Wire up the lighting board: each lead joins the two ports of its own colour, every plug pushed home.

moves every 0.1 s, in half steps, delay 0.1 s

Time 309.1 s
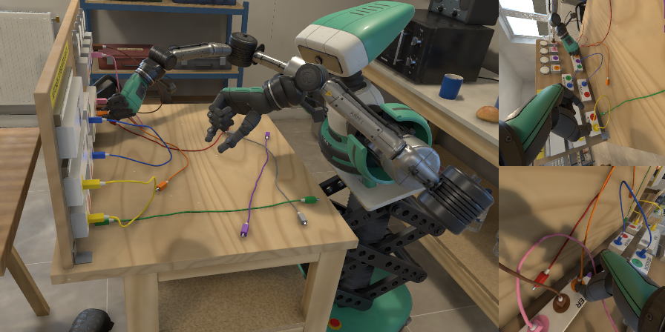C529 R412624532411545496524541412000t514536624i517557626m506545563r489542556l478541551e502596616 L494594441442570459559500419018t515477624i515430625m506457574r490460566l479461559e599597409

hold
hold
R489498504
hold
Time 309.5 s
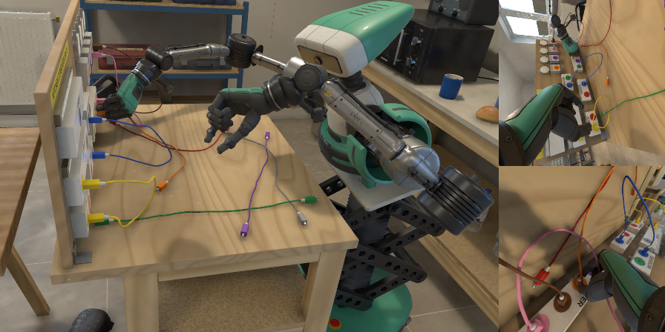C529 R410625532411545496524541412000t505538623i517555625m506545563r489542556l478541551e502596615 L493594441443571459559500419018t515477624i515430625m506457574r490460566l479461559e599597409

hold
hold
R496498502t513529487i505469483r500500501
R503500500t511513495i501485493m500499504r500500502l500500503
Rt510494501i499506499m500497507r500499505l501498507
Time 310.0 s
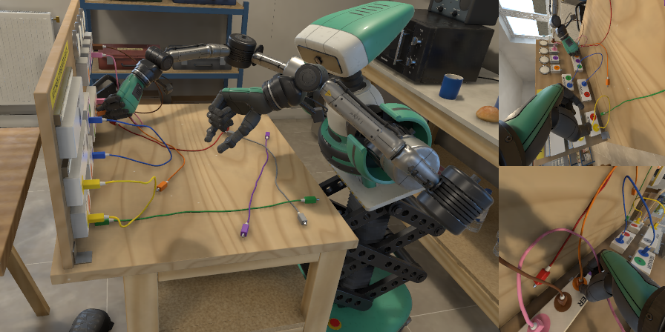C529 R410625532410544496524541412000t505538622i517555626m506545563r490542556l478541551e502596615 L493594441442571459559500419018t515477624i515430625m506457574r490460566l479461559e599597409

Rt510487502i498513500m500499506r500498508l500499505
Rt511487502i499515500m500500504
R504500501t506489501i499512500m500500502r500499505l500500502
R516502502t501496500i499504500m500500502
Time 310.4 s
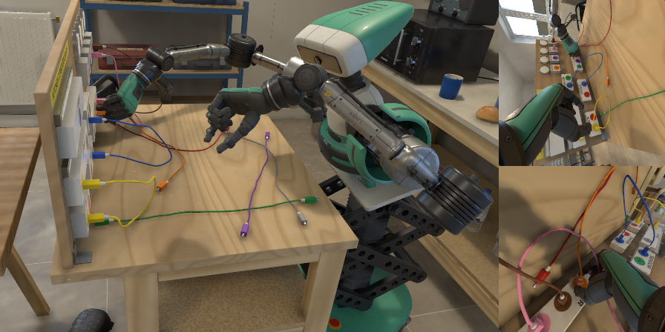C529 R410624532410544496523541412015t516526624i515568625m506543570r490540564l478540557e502596615 L493594441443571459559500419018t515477624i515430625m506457574r490460566l479461559e599597409

R529502505t499500500i500499500m500500502
R537500508m500500502l501500501
R535500510t499501500m500500502
R524502506
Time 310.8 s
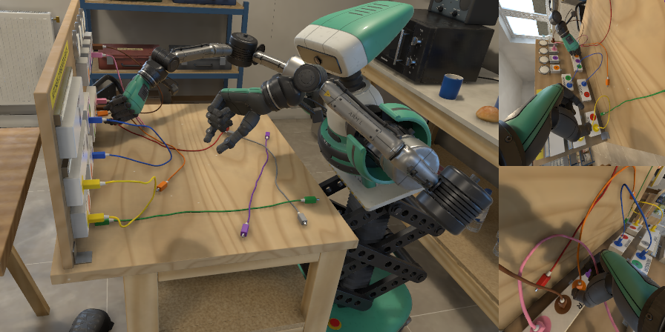C529 R415625533410544496523541412017t516524625i515570625m506543572r490540566l478540559e504596620 L493594441443571459559500419018t515477624i515430625m506457574r490460566l479461559e599597409

Rm500501502l500499501
hold
hold
hold
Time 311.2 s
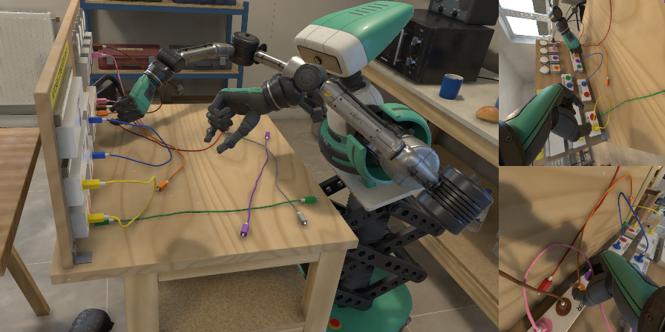C529 R417625533410544496523541412017t515525624i515569625m506543574r490540566l478539560e504596621 L493594441443571459559500419018t515477624i515430625m506457574r490460566l479461559e599597409

R498496503t500503500i500498500
R495494504t500505500i500496500
R495492504
R496494502t500505500i500496500
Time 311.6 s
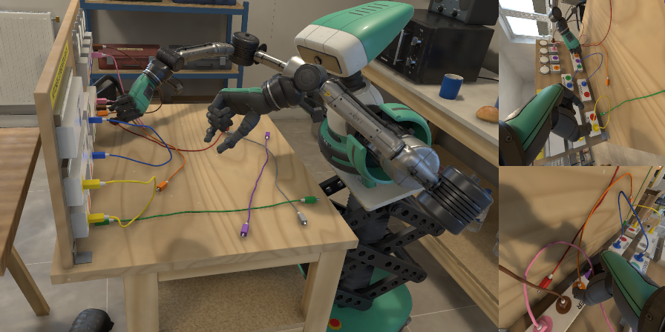C529 R416624534410544496524541412011t516529624i515566625m506544574r490540566l478539560e504596621 L493594441443571459559500419018t515477624i515430625m506457574r490460566l479461559e599597409

Rt500504500i500496500
Rt500504500i500496500
Rt499504500i500496500
Rt499504500i500496500
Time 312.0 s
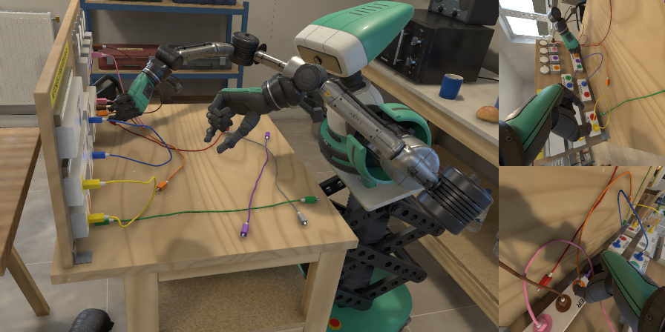C529 R416624534410544496524541412005t515533624i516562625m506544574r490540566l478539560e504596621 L493594441443571459559500419018t515477624i515430625m506457574r490460566l479461559e599597409

Rt499504500i500496500
Rt500505500i500496500
Rt500505500i500496500
Rt500505500i500495500
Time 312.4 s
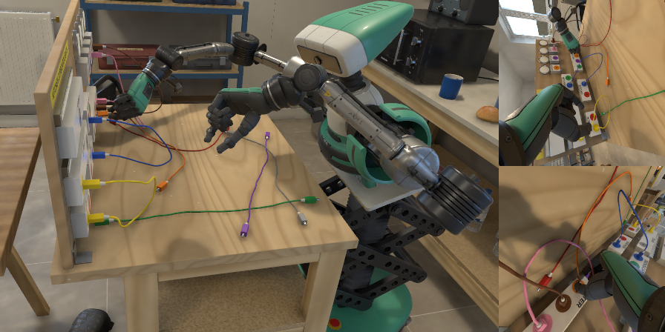C529 R416624534410544496524541412000t515538625i516558625m506544574r490540566l478539560e504596621 L493594441443571459559500419018t515477624i515430625m506457574r490460566l479461559e599597409

Rt500500499i501495500
Rt501513496i502487496m500500499r500500499l501500499
Rt503526489i505475489m500500497r500500497l501500497
Rt505536482i507467481
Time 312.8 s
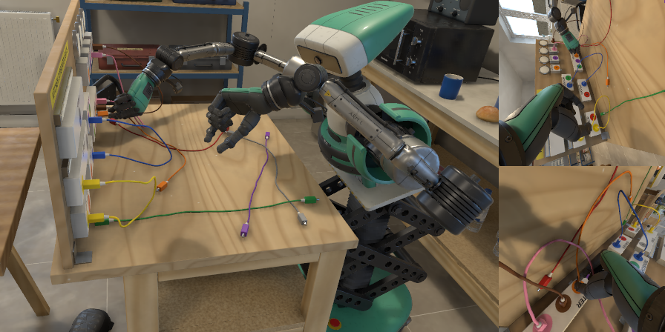C529 R416624534410544496524541412000t515539625i516554626m506544573r490540565l479539559e504596621 L493594441443571459559500419018t515477624i515430625m506457574r490460566l479461559e599597409

R501500498m500500497r500500497
R499502494m500500497r500500497l501501497
R496502495m500500497
R492500497m500500497r500500497e497490490
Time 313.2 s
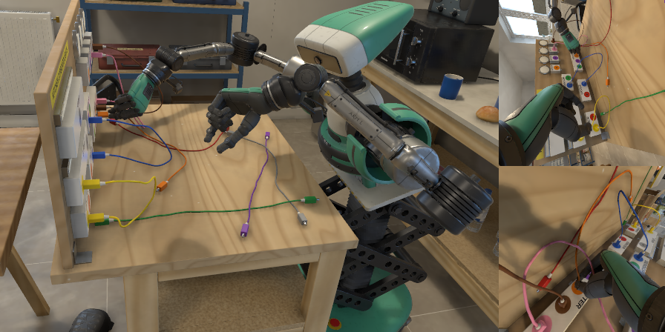C529 R416624534410544496524541412000t515540624i516554626m506544570r490540562l479540555e504596620 L493594441442571459559500419018t515477624i515430625m506457574r490460566l479461559e599597409

R488500499m500500497r500501497l500500498e499494494
R486500499
R484504501m500500497r500501497l500500498
hold
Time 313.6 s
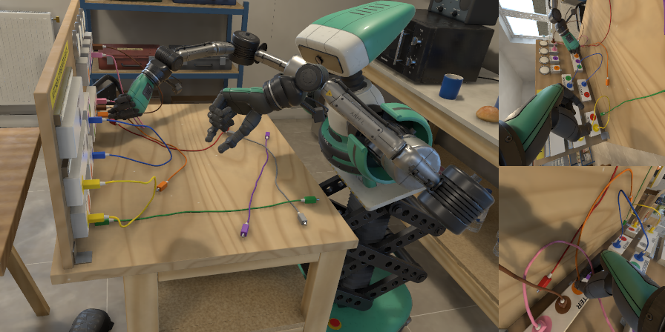C529 R416625534410544496524541412000t516540624i516554626m506544567r490541559l479540553e504595620 L494594441442571459559500419018t515477624i515430625m506457574r490460566l479461559e599597409

Rm500500497r500501498l500501498
hold
hold
R490498497m500501499r500501499l500501499
R492496497
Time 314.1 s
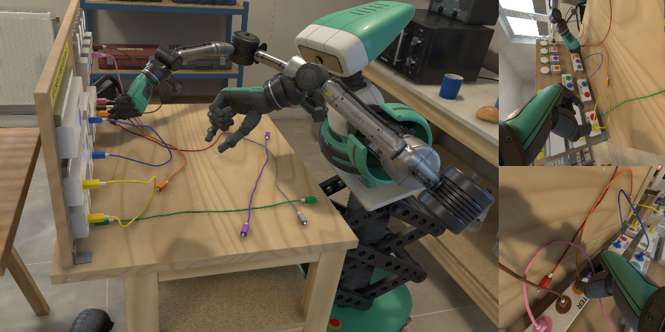C529 R416625534410544496524541412000t516540624i516554626m507544564r490542557l478541551e504595620 L494594441442570459559500419018t515477624i515430625m506457574r490460566l479461559e599597409

R492496494
hold
hold
R490500497
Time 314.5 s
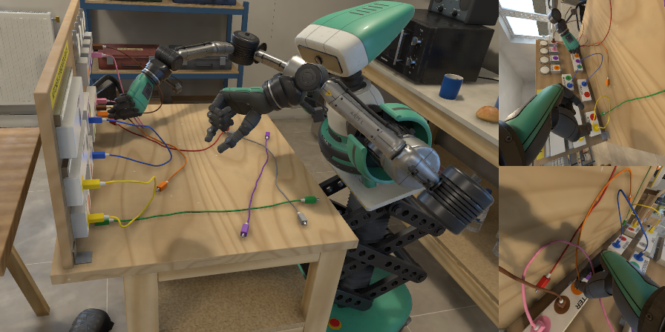C529 R416624533410544496524541412000t516540624i516554626m507545563r490542556l478542550e504595619 L494594441442570459559500419018t515477624i515430625m506457574r490460566l479461559e599597409

hold
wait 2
R484500498
R481502498
R480502497
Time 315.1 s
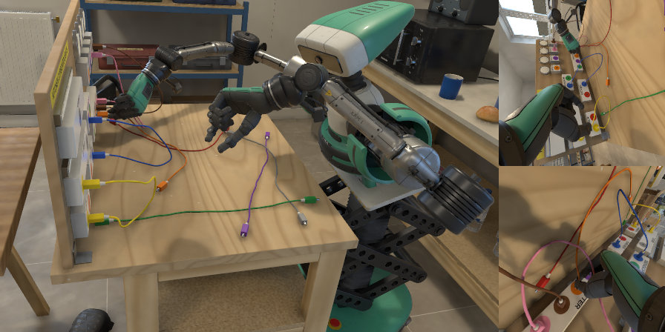C529 R416624533410544496524541412000t516540624i516554626m507545563r490542556l478542550e504595619 L494594441442570459559500419018t515477624i515430625m506457574r490460566l479461559e599597409

R477504497
R474504498
R478504498
hold
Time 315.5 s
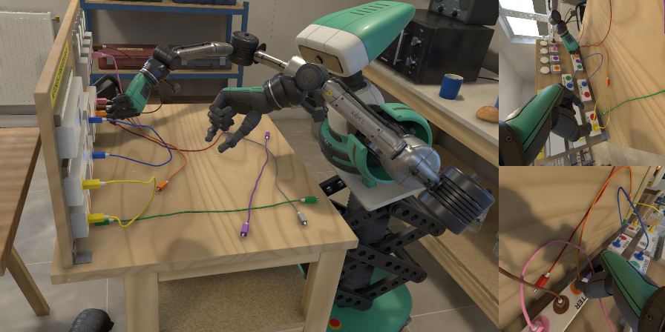C529 R415624532410544496524541412000t516540624i517554626m507545563r490542556l478542550e503595618 L494594441442570459559500419018t515477624i515430625m506457574r490460566l479461559e599597409

hold
hold
hold
R487502500t503530485i506472484l500500501
R497500500t501512494i502488494m500499505r500499504
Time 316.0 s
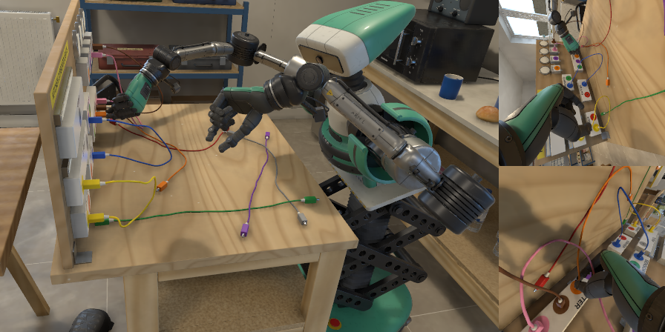C529 R415624532411544496524541412000t516540624i517554626m507545563r490542556l478542551e503595618 L494594441442570459559500419018t515477624i515430625m506457574r490460566l479461559e599597409

R499498502t499491499i499508499m500499509r500498508l501498505
R500498500t499483500i499515500m500499506r500498508l501498508
R510492500t499482500i499517500l501498507
R524490501t500487501m500500502
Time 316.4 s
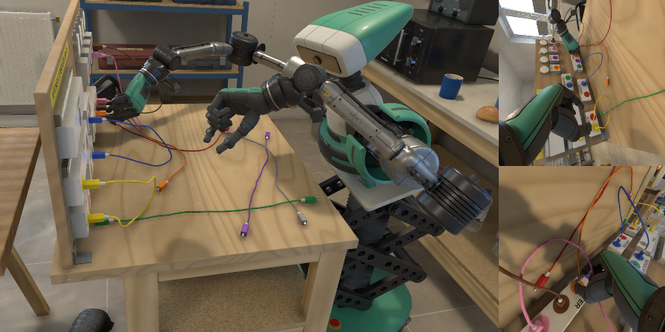C529 R415624532410544496524541412013t515527624i515567625m507544570r490540564l479539558e504595619 L493594441443571459559500419018t515477624i515430625m506457574r490460566l479461559e599597409

R545482504t500496500i499504500r500500502
R561478507i500499501m500500504l500500501e521482532
R574472509
R579470508i500498500
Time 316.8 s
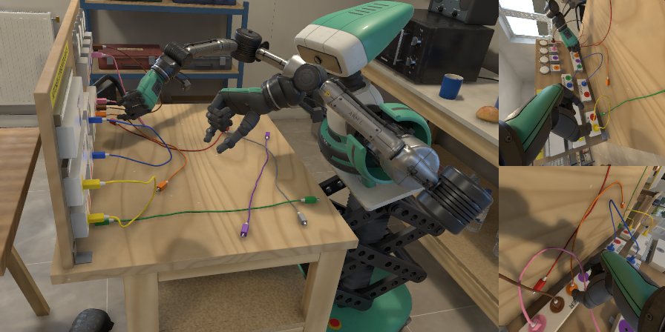C529 R424620534410544496523541412020t515523624i515571626m507543573r490540566l479539559e506593623 L493594441443571459559500419018t515477624i515430625m506457574r490460566l479461559e599597409

R584468506500496497500
R588466504499492494500
R593464501496486492500
R597460492493480489500e530492533
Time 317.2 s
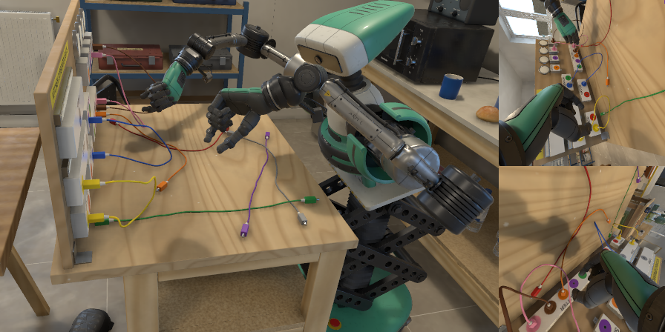C529 R444613535411546491529539413019t515523624i515570625m507544574r490540566l479539560e513591633 L493594441443571459559500419018t515477624i515430625m506457574r490460566l479461559e599597409

R597462476491476488500
R593466458493476487500
R583476438494474485500
R573482422494474485500
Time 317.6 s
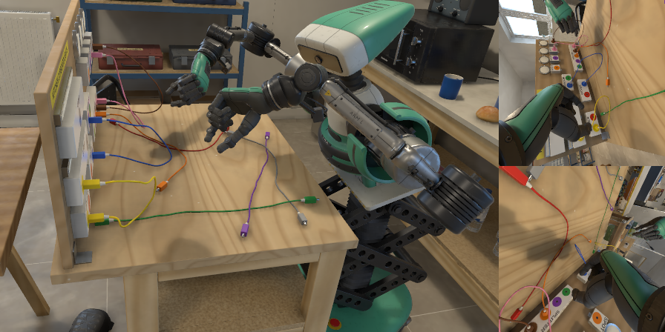C529 R461607529417551477543533416019t515523624i515570625m507544574r490540566l479539560e516590636 L493594441443571459559500419018t515477624i515430625m506457574r490460566l479461559e599597409

R561492411494474488500e471482455
R549498404494474488500e464486442
R538506398494474488500e460490431
R526512394494476485500e457498421
